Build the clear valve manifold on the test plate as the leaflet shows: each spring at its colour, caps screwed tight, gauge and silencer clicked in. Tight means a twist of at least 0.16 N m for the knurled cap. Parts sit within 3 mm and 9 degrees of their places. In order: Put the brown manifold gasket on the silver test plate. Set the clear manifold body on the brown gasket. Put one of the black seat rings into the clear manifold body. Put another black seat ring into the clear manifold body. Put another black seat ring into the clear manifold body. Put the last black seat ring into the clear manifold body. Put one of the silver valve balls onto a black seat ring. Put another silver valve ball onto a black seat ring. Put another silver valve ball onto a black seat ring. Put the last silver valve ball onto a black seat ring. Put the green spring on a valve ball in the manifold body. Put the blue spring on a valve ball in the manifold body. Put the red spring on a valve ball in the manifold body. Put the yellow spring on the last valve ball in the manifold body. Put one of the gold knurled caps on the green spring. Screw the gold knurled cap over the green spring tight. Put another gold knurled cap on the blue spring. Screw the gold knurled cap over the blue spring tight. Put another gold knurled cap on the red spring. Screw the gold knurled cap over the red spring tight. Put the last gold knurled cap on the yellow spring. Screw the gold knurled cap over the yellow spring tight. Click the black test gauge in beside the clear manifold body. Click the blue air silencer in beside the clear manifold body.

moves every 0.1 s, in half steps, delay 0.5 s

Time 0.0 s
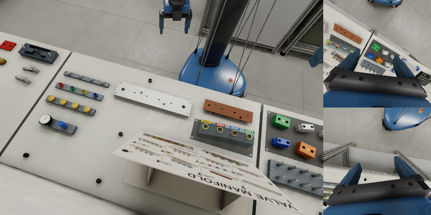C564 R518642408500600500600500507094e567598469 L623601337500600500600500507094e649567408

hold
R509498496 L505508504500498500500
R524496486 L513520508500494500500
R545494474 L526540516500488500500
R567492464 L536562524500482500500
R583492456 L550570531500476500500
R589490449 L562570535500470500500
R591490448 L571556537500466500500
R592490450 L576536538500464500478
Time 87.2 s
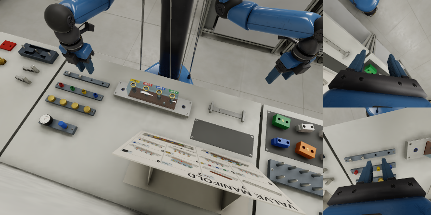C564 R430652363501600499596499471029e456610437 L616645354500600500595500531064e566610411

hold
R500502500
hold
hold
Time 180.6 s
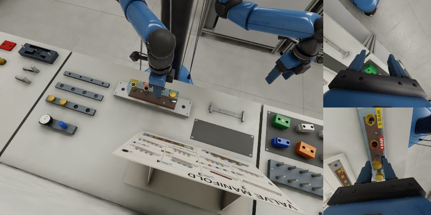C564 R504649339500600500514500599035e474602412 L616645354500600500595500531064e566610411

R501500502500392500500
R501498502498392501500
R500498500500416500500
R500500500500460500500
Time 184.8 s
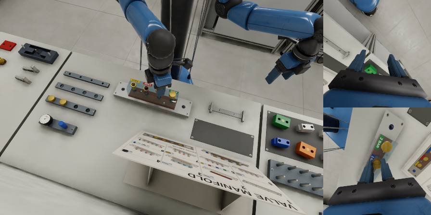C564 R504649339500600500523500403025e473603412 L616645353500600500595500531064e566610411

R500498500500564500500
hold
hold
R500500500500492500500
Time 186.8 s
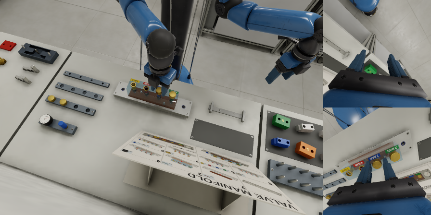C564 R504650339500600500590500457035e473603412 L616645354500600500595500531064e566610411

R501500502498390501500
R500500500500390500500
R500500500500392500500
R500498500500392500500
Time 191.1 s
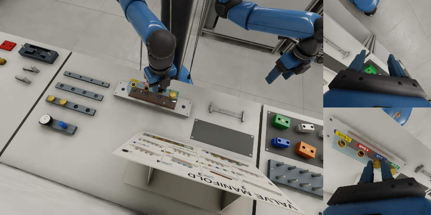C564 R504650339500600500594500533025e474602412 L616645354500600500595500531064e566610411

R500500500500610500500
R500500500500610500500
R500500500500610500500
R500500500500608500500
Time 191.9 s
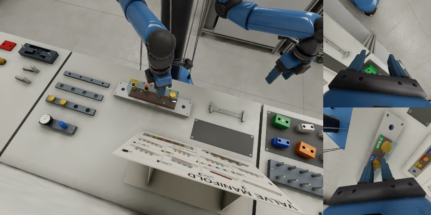C564 R504650339500600500523500403025e473602412 L616645354500600500595500531064e566610411

R500500500500562500500
R500500500500522500500
hold
hold
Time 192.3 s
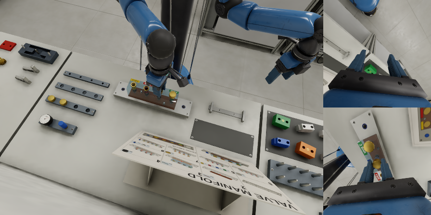C564 R504650339500600500444500417025e473602412 L616645354500600500595500531064e566610411

hold
R500500500500492500500
R500500500500454500500
R501500502500414500500
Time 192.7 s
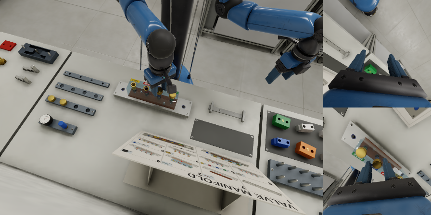C564 R504650339500600500416500445035e473603412 L616645354500600500595500531064e566610411

R501498502500396500500
R498498501500392500500
R500500500500392500500
R500500500500392500500
R500500500500392500500
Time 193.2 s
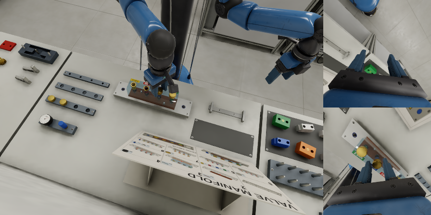C564 R504650339500600500426500433035e473603412 L616645354500600500595500531064e566610411

R500500500500392500500
R500500500500392500500
R500498500500392500500
R500498500500392500500
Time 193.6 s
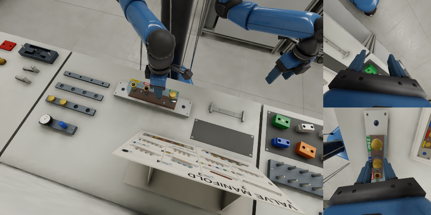C564 R504650339500600500497500400035e473603412 L616645354500600500595500531064e566610411

R500500500500392500500
R500500500500392500500
R498500501500392500500
R499500502500392500500
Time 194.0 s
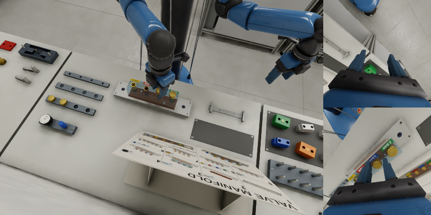C564 R504650339500600500571500430035e473602412 L616645354500600500595500531064e566610411

R501500502500392500500
R500498500500392500500
R500498500500392500500
R500500500498392501500
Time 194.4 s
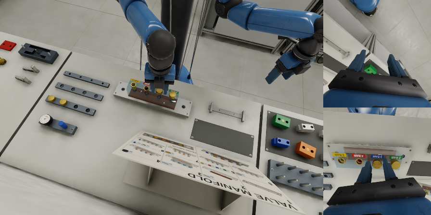C564 R504650339500600500600500505035e474602412 L616645354500600500595500531064e566610411

R500500500498392501500
R500500500500392500500
R500500500500392500500
R500500500500392500500
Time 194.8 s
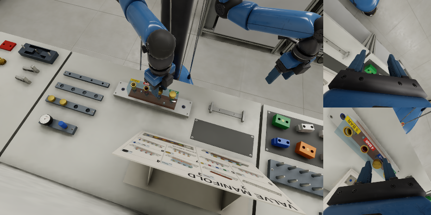C564 R504650339500600500564500577035e473602412 L616645354500600500595500531064e566610411

R500500500500392500500
R500498500500392500500
R500498500498392501500
R500500500498392501500
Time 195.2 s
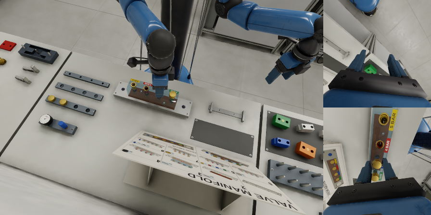C564 R504650339500600500487500599035e473603412 L616645354500600500595500531064e566610411

R501500502500400500500
R501500502500438500500
hold
hold
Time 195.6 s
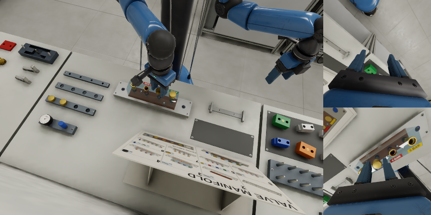C564 R504650339500600500418500558035e473602412 L616645354500600500595500531064e566610411

R500498500500500500466
hold
hold
hold
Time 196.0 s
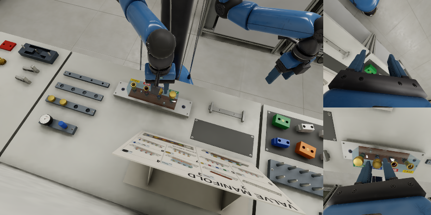C564 R504650339500600500400500494035e473603413 L616645354500600500595500531064e566610411

R500500500
hold
hold
hold
R500500500500546500500
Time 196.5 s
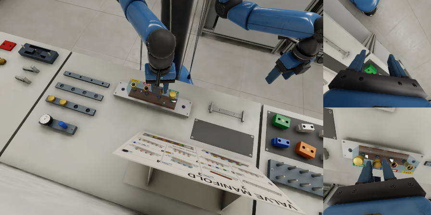C564 R504650339500600500400500492025e473603413 L616645354500600500595500531064e566610411

R500500500500592500500
R500500500500606500500
R498500501500606500500
R498500501500608500500
R498500501500610500500
R498500501500608500500
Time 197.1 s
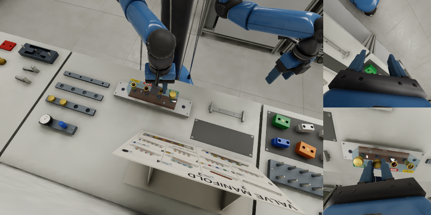C564 R504650339500600500400500507025e473603413 L616645354500600500595500531064e566610411

R498500501500608500500
R498500501500608500500
R498500501500608500500
R498500501500608500500
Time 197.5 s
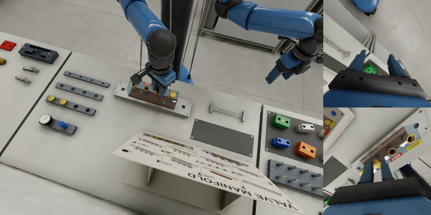C564 R504650339500600500436500577025e474603413 L617645354500600500595500531064e566610411

R498500501500608500500
R498500501500608500500
R498500501500608500500
R498500501500608500500
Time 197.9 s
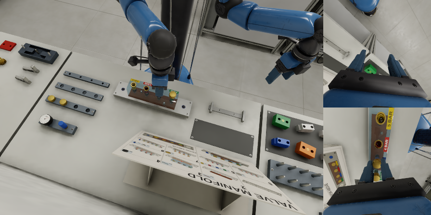C564 R504650339500600500514500599025e474602412 L617645354500600500595500531064e566610411

R498500501500608500500
R499500502500608500500
R501500502500608500500
R501500502500608500500
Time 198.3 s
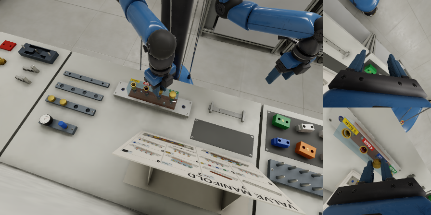C564 R504650339500600500582500557025e474602412 L616645354500600500595500531064e566610411

R500500500500608500500
R500500500500608500500
R500500500500608500500
R500500500500608500500
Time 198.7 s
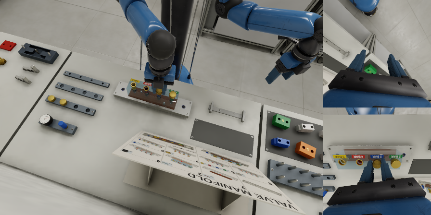C564 R504650339500600500598500479025e474602412 L616645354500600500595500531064e566610411

R500500500500610500500
R501500502500610500500
R500500500500610500500
R498500501500610500500
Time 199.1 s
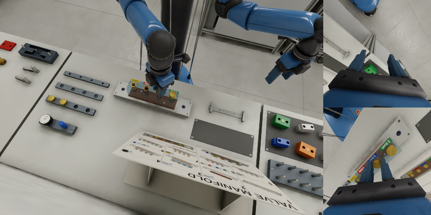C564 R504650339500600500551500414025e473602412 L616645354500600500595500531064e566610411

R499500502500602500510
R500500500500564500509
R502500499500524500500
hold
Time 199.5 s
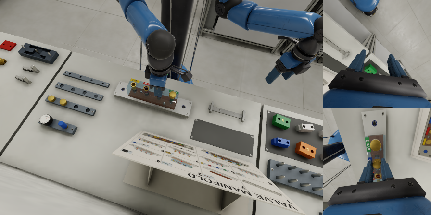C564 R504650339501600500472500404026e473602412 L616645354500600500595500531064e566610411

R500500500
hold
hold
hold
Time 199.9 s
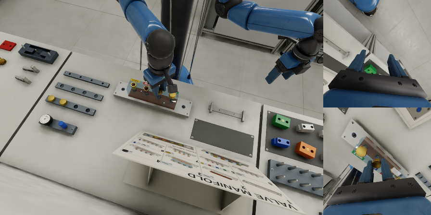C564 R504650339500600500418500443026e473603413 L616645354500600500595500531064e566610411

hold
R500482500
R496466499500498500500
R477468499500492500500
R454478499500484500500
R428494497500474500500
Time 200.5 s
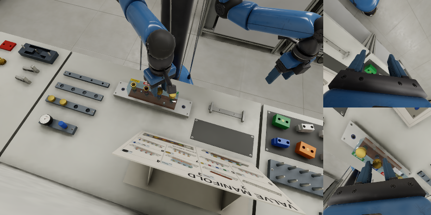C564 R504650339500600500417500445034e473603413 L616645354500600500595500531064e566610411

R409508496501466502506
R400516494501464502500
R398518495500462500500
R398518495500462500500
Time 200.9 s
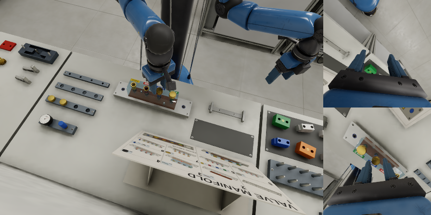C564 R502645339500600500418500442034e473603412 L616645354500600500595500531064e566610411

R398518495501462502500
R398516495501462502500
R398516495498462501500
R398518493498462501500
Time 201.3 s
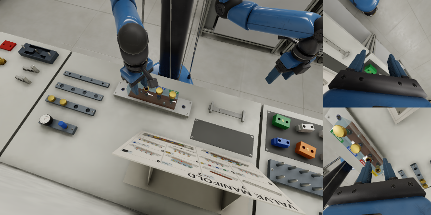C564 R483646338500600500434500425040e466604414 L616645354500600500595500531064e566610411

R396518494501462502500
R396516496501462502500
R398516495500464500500
R402516494500464500500
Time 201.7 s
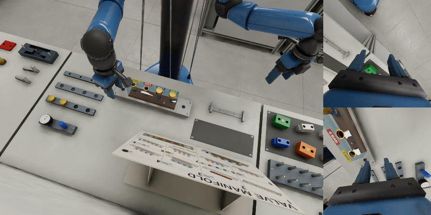C564 R461650337500600500458501409040e460605415 L616645354500600500595500531064e566610411

R407514495499464502500
R417512496499468502500
R430512498501474502500
R449512497500482500500
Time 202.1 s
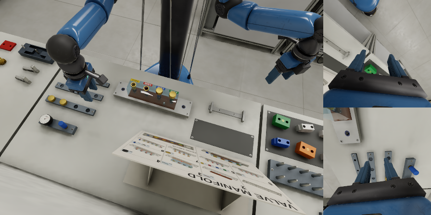C564 R438654336501600500486500401040e453604414 L616645354500600500595500531064e566610411

R466512498498488501500
R483514499
R494512500501498502500
R500506500
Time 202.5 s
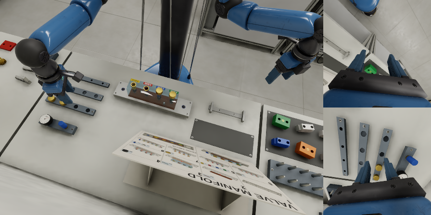C564 R417657335501600500512500401040e445601409 L616645354500600500595500531064e566610411

hold
hold
hold
R500510500
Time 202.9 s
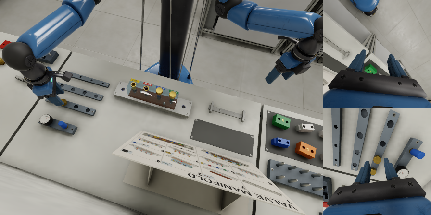C564 R409660334501600500522500403040e442599407 L616645354500600500595500531064e566610411

R502520499
R502524499
R500522500
R500518500
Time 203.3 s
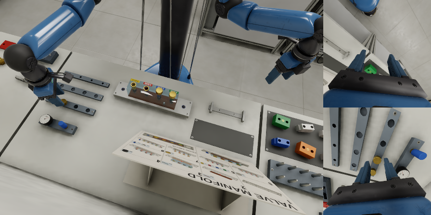C564 R409661334500600500523500403040e442599407 L616645354500600500595500531064e566610411

R500510500
R500504500
hold
hold
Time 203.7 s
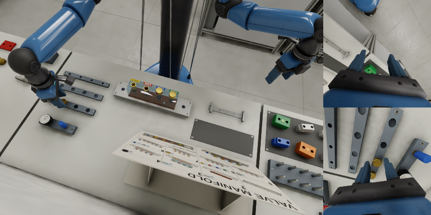C564 R409666334500600500523500403040e442599406 L616645354500600500595500531064e566610411

R500500500500500500460
hold
hold
hold
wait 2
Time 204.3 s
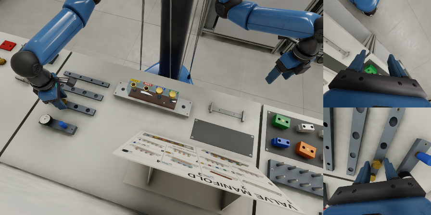C564 R409668334500600500523500403040e442599406 L616645354500600500595500531064e566610411

hold
hold
R502488501
R507476502500498500500
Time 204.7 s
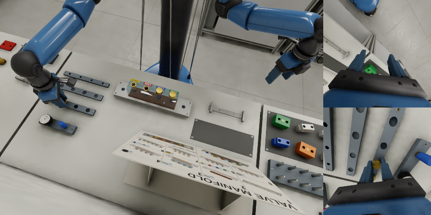C564 R409668334500600500523500403025e442599406 L616645354500600500595500531064e566610411

R524472503500490500500
R543474506500482500500
R563476508500472500500
R578474508500466500500
R584476510500466500500
R586476510501464498500
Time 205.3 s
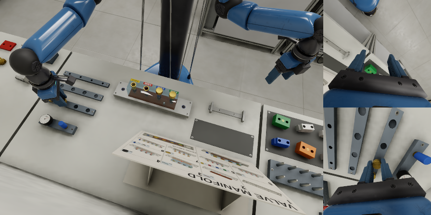C564 R410664334500600500524500403025e442599407 L616645353500600500595500531064e566610411

R584476510501464498500
R584476510500464500500
R586476510500464500500
R586476510501464498500
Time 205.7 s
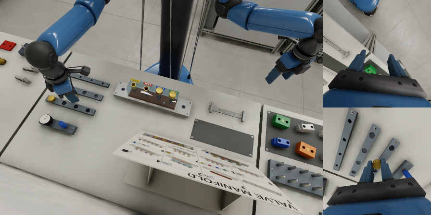C564 R425659336499600500545500411025e448603411 L616645354500600500595500531064e566610411

R584476508501464498500
R584476510500464500500
R584476510500464500500
R584476510500464500500
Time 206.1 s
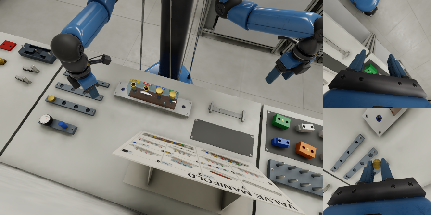C564 R444654338499600500568500426025e455605416 L616645354500600500595500531064e566610411

R586476508499464498500
R584476508501466498500
R578482508502468499500
R567490509500470500500
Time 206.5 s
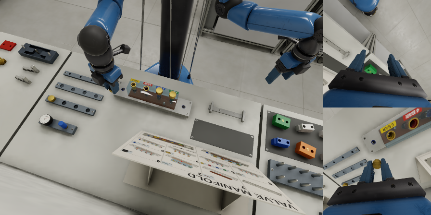C564 R463648340499600500585500448025e460606418 L616645354500600500595500531064e566610411

R550506506499478498500
R530520503499488498500
R515520502500494500500
R504514501
